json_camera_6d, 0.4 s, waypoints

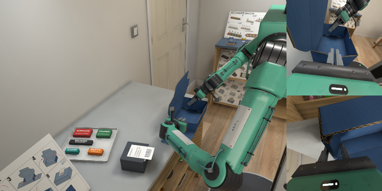R 300 42 1408, -55 60 58, -44 38 -81, 38. L 217 135 1224, 50 -16 85, 86 23 -46, 6. Base. Camera 1649, -7 -85 -52
{"right": {"position": [0.300, 0.042, 1.408], "rotation": [0.707, 0.705, -0.048, -0.438, 0.384, -0.813], "gripper": 0.038}, "left": {"position": [0.217, 0.135, 1.224], "rotation": [0.119, -0.961, -0.248, 0.857, 0.226, -0.463], "gripper": 0.006}, "base": [0.000, 0.000, 0.000]}

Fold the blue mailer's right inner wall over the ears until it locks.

{"right": {"position": [0.301, 0.042, 1.408], "rotation": [0.707, 0.705, -0.048, -0.438, 0.384, -0.812], "gripper": 0.038}, "left": {"position": [0.217, 0.129, 1.221], "rotation": [0.129, -0.958, -0.255, 0.857, 0.236, -0.457], "gripper": 0.017}, "base": [0.000, 0.000, 0.000]}
